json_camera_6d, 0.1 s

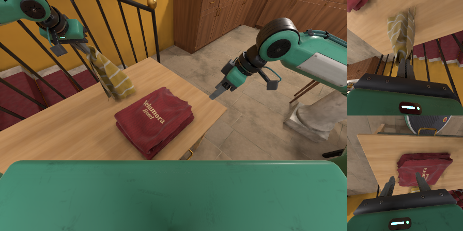R 165 -94 449, -37 41 84, -53 65 -55, 59. L -357 -267 468, -7 2 100, -99 9 -7, 2. Base. Head 0 57. Camera 1382, 0 -54 -84
{"right": {"position": [0.165, -0.094, 0.449], "rotation": [0.764, 0.644, 0.023, -0.530, 0.648, -0.547], "gripper": 0.059}, "left": {"position": [-0.357, -0.267, 0.468], "rotation": [0.089, 0.996, -0.016, -0.993, 0.088, -0.074], "gripper": 0.002}, "base": [0.000, 0.000, 0.000], "head": [0.001, 1.001]}

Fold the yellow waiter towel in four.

{"right": {"position": [0.165, -0.093, 0.448], "rotation": [0.764, 0.644, 0.024, -0.530, 0.648, -0.547], "gripper": 0.059}, "left": {"position": [-0.356, -0.266, 0.467], "rotation": [0.089, 0.996, -0.013, -0.994, 0.088, -0.072], "gripper": 0.002}, "base": [-0.017, 0.008, 0.039], "head": [0.002, 0.999]}
